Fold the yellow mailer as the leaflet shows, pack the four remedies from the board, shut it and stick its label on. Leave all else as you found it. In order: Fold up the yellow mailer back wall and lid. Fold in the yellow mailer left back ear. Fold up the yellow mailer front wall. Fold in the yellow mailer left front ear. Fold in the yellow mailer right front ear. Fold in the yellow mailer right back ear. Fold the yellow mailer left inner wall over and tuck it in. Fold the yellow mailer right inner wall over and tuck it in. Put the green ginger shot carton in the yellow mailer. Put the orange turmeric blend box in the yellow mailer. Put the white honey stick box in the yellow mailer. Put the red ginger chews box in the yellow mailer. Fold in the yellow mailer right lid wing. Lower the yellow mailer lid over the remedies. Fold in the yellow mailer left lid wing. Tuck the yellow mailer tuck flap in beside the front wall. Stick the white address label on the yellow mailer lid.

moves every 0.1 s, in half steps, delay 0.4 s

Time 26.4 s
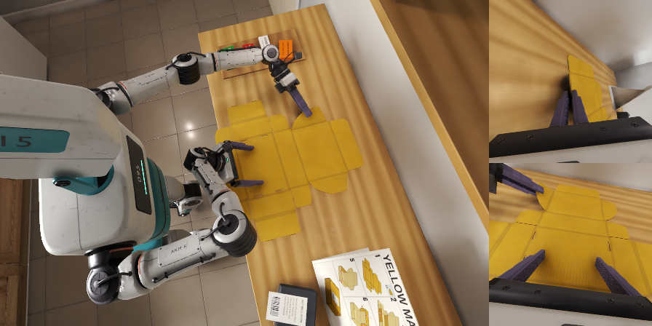C571 R490746330567573516524500403128e480661263 L541743378555553435513418444004e434694401

L497500492500504500500
L494498489500508497500
L492484483497514487508
L488470479494522477500
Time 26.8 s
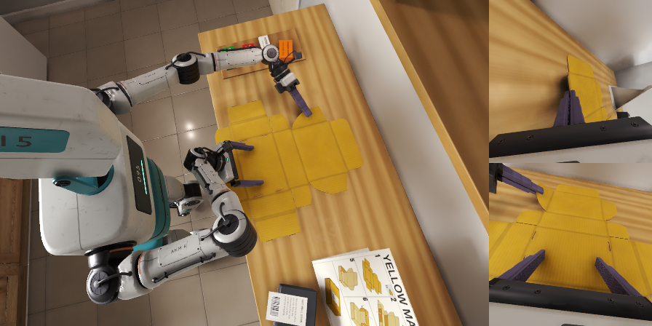C571 R490746330567573516524500403128e480661263 L541742378555553436513418444002e433694401

L481460477500532474500
L476454476507536477500
L471452477508536475500e513478500
L471456477504534473508
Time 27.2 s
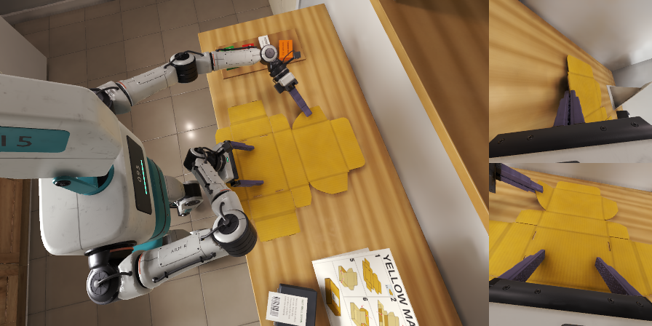C571 R490746330567573516523500403128e480661263 L541740378558549434506417444002e431695403

L471460480500530472500
L472464481496526470508
L471466482496526470500
L469466484499528470508
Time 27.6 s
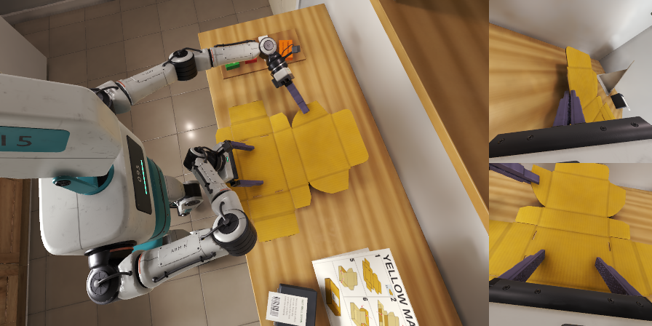C571 R490746330567573515522500403128e480661263 L538732376553543427481422441003e431693404

L468470482504530473500
L469474481510532477500
R498520501 L469478481514534479500
L469480481516534482500
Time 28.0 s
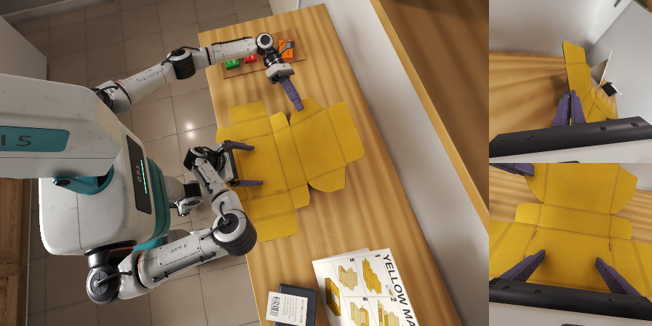C571 R490746330567573515522500402128e480661263 L531723375547531418452431446005e429694406

L468482482516532482500
L468482482518532481500
L468482482518532481500
L467484481518530481500
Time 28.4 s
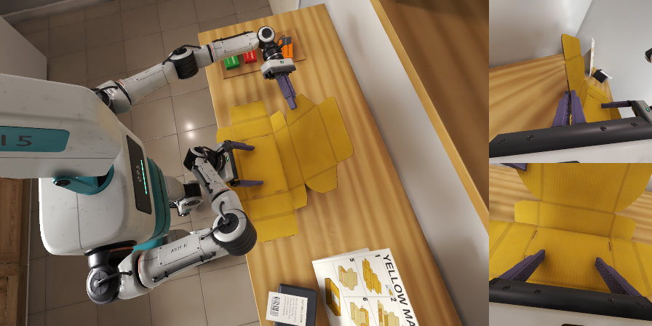C571 R490746330567573515522500402128e480661263 L525718373535532412431446453005e432691404

L465488482518528478500
L464490480517528476500e476492524
L464492480516526475500
L465494479517526473500
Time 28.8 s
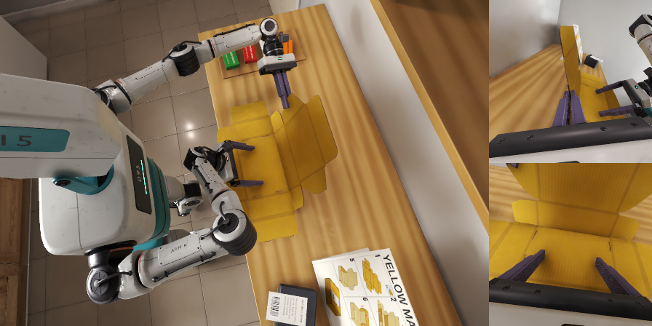C571 R490746330567573515521500402128e480661263 L519715372524540411417461460005e434686403

L465494479517526473500
L465494479516526475500
L465496479516524475500
L465496479516522475500
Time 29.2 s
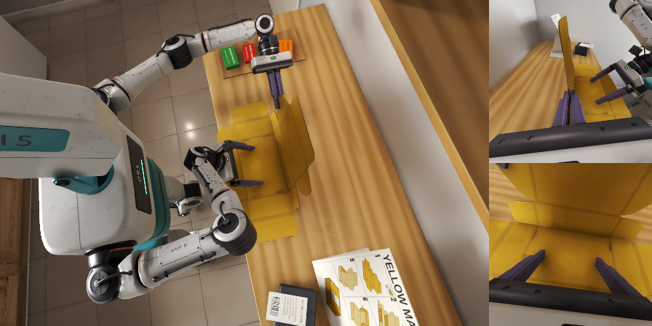C571 R491746330567573515521500402128e480661263 L511713370517550415405485473004e428685410

L465500479518522475500
L467502481518520475500
L465506482520518474500e465494523
L465506482518518475500e462490523
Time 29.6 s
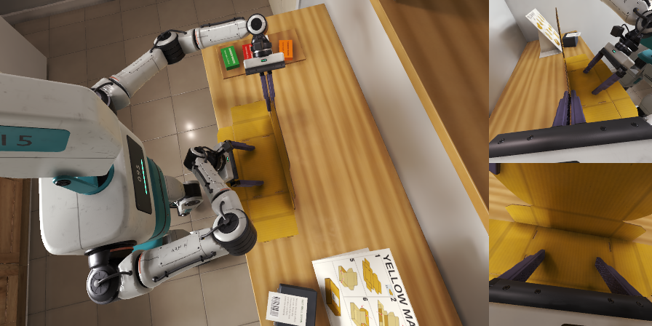C571 R491746330567573515522500402128e480661263 L504712368515559420401508487004e421685416

L466508483518518475500e464496519
L468508485520518474500e462498517
L468512485519516472500
L466516483519514472500
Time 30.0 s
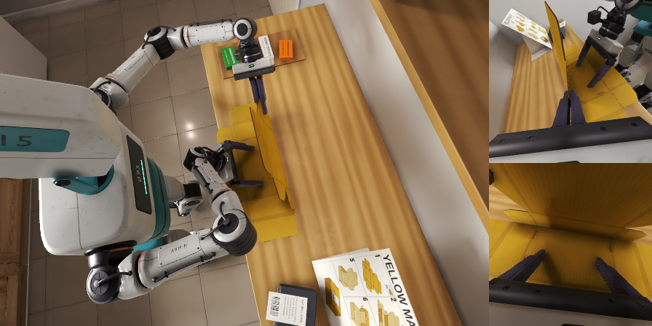C571 R490746330567573515522500402128e480661263 L498713366518566427404527501004e413684421

L466520483518512471500
L466522483518510471500
L466522483518510471500
L469520484517510473500
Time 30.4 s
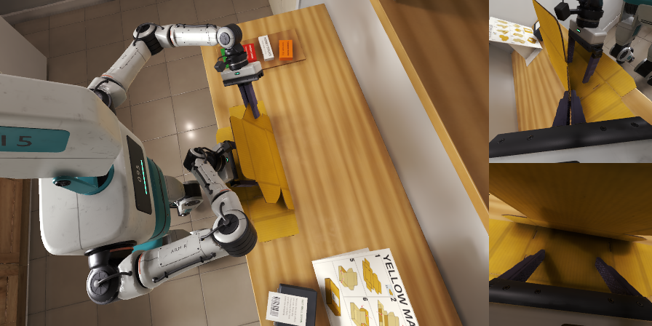C571 R490746330566573516523500403128e480661263 L491715364525572436412545517004e403684425

L480512488510506484500
L489508493503502498508
hold
L496506495500504503500
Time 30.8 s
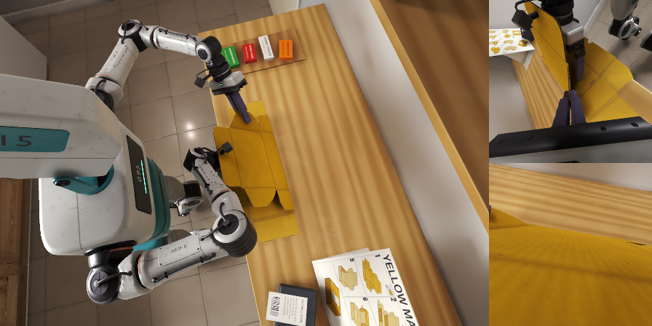C571 R490746330566573516524500403128e480661263 L483721362540573445429563532004e390684429

hold
hold
hold
L506500501490498513511
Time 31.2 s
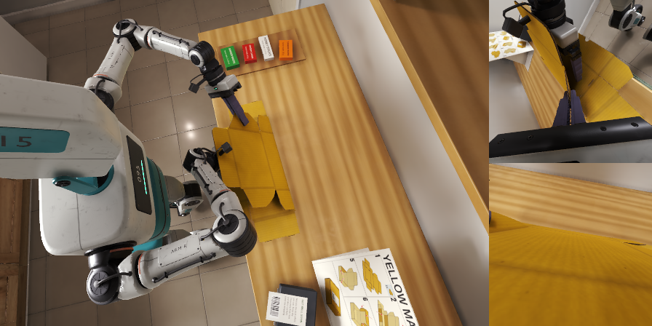C571 R490746330567573516524500403128e480661263 L481721361544573447433566534003e385683430

L518492503482492525500
L526488507478490527500
L529486508477490526500
L527486509477488526500
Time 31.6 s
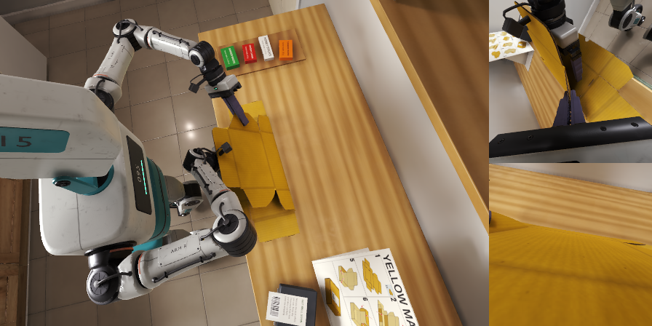C571 R490746330567572516524500403128e480661263 L481721361543572446432565533003e385683430

L529486510477488526500
L529486510477488526500
L530486509480488526500e537498489
L532488511480486526500e537494489
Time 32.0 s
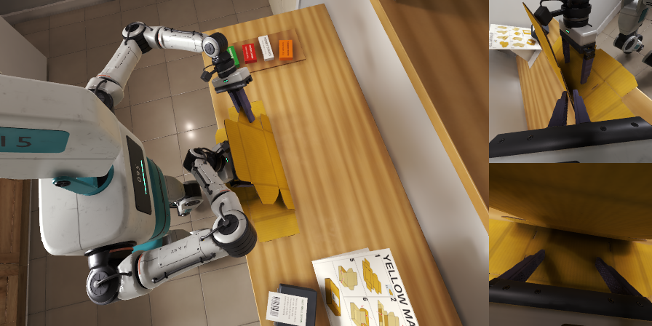C571 R490746330566573516524500403128e480661263 L486718362534570437418555517014e393685428

L531490513480486526500
L531494513482484525500
L532498515482484525500
L532500515483484527500
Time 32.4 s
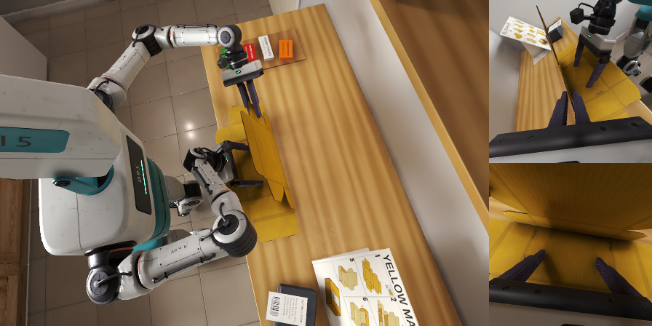C571 R490746330566573516524500403128e480661263 L492714364526565429408539501014e401686426

L534498514483484527500
L534498514483484527500
L532500515482482525500
L532502515480482523500
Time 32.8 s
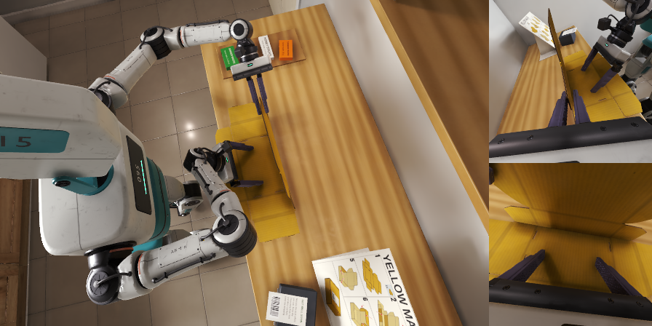C571 R490746330566573516524500403128e480661263 L498713366523559423403522488014e409686423

L532502515477484523500
L531506516475484520500
L531510516474484518500
L528510516474484518500
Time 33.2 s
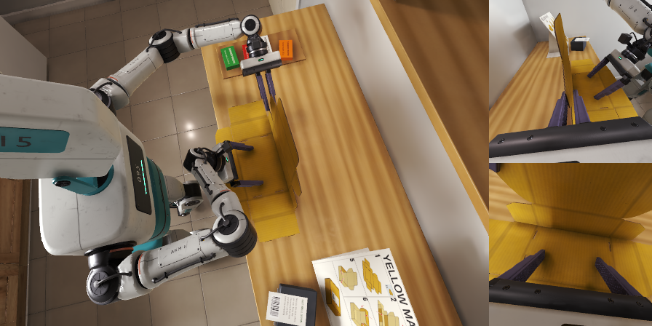C571 R490746330566573516524500403128e480661263 L505712369522552417404497472014e416686419

L530510515472484517500
L529510518472484517500
L528510519472484517500
L523508525474482516500
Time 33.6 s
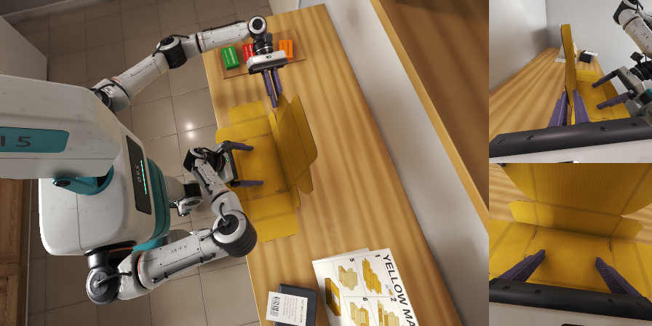C571 R490746330566573516524500403128e480661263 L512713373525539411410476464014e422689414

L517508538474480513500
L510508548476478512500
L503508552477480510500
L500504536485486507500e485522507
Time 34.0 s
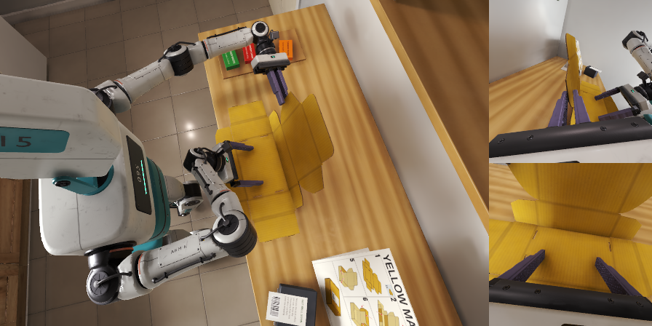C571 R490746330566573516524500403128e480661263 L517714376532523408419457461014e427692409

hold
hold
hold
L503504500
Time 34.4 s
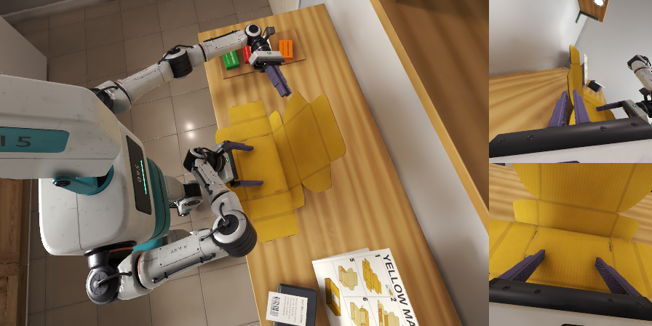C571 R490746330566573516524500403128e480661263 L518715386544511411429443458014e425696409

hold
L503510500503498508486
L504522502509494521500
L502532503512492531500
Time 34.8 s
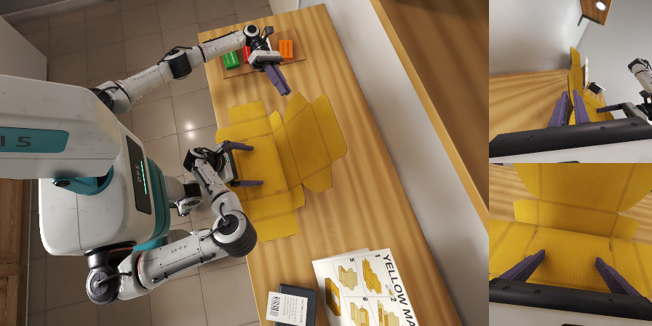C571 R490746330566573516524500403128e480661263 L518715386545510411430442458014e424698409

L502534503515492534500
L502532503515492534500
L501532504515490534500
L500532503515490534500
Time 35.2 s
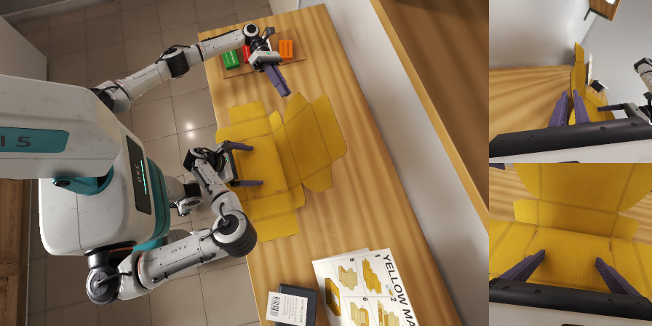C571 R490746330566573516524500403128e480661263 L519717386546516413435439455014e422698411

L500532503515492534500
L501532504515492534500
L500532503515492534500
L498532504515490534500
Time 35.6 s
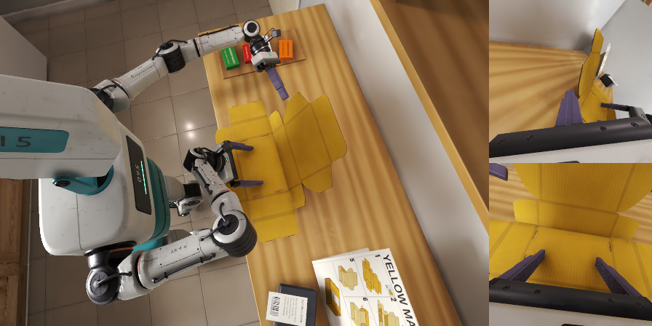C571 R490746330566573516524500403128e480661263 L518724386544540420458430442000e419695414

L498530504515490534500
L497530502515492534500
L497530502515492534500
L496532498515492534500
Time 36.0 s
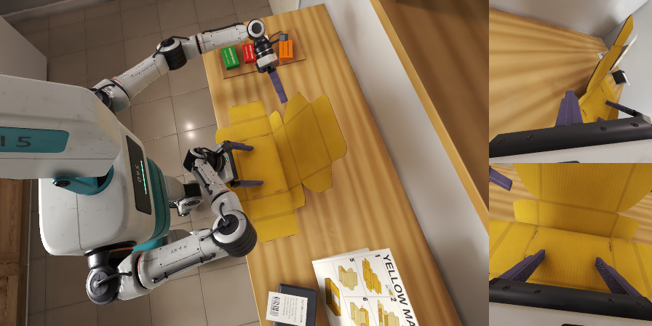C571 R490746330566573516524500403128e480661263 L518730387537557427478429433000e421691414

L498532491515492534500
L500530474511494527500
L504526453507496515500e513498487
L494514457505498506500
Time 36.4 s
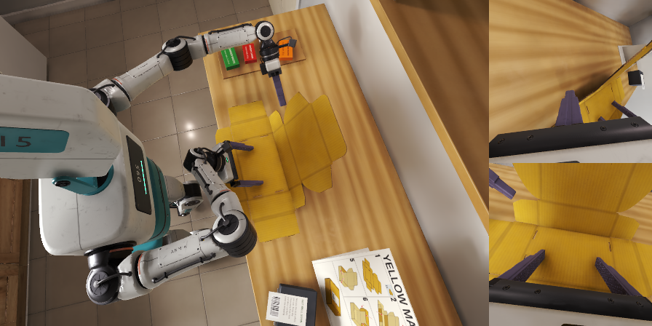C571 R490746330566573516524500403128e480661263 L517737387523574437504435424000e428686410

L470494475506498501500
L450482489507498499500
L443478486510498500500
L447480476512498498500
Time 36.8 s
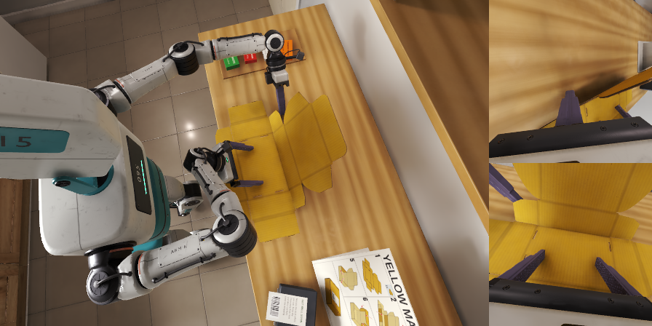C571 R490746330566573516524500403128e480661263 L516743380513582444517443420000e434684403

L460480463513498497500
L476482450516498498500
L492486442515496496500e507478499
L507496438509496495500
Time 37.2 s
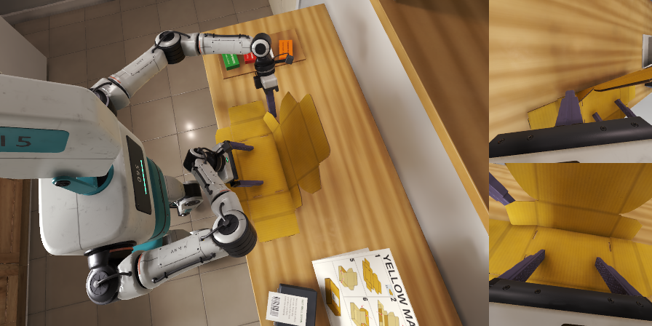C571 R490746330566573516524500403128e480661263 L505739376514586451519449416000e423683415

L523506439504496492500
L532516447501496489500
L534524460500496490500
L534526475499498493500
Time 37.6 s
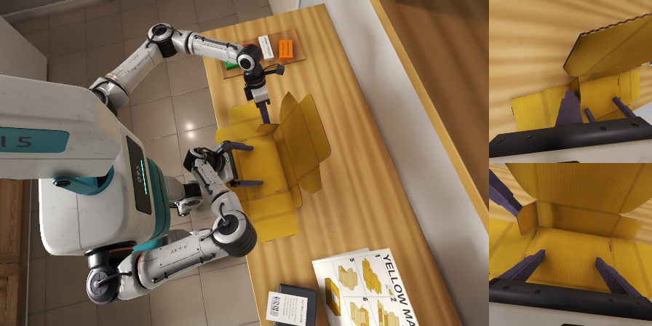C571 R490746330566573516524500403128e480661263 L501735365519591462520459411000e418679419

L531526488499498496500
L523520497499498496500
hold
hold
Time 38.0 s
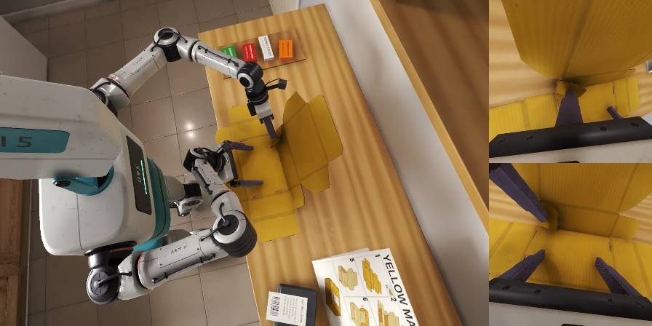C571 R490746330566573516524500403128e480661263 L507738355527589464520459411000e423680415

hold
hold
hold
L497472505500500500530
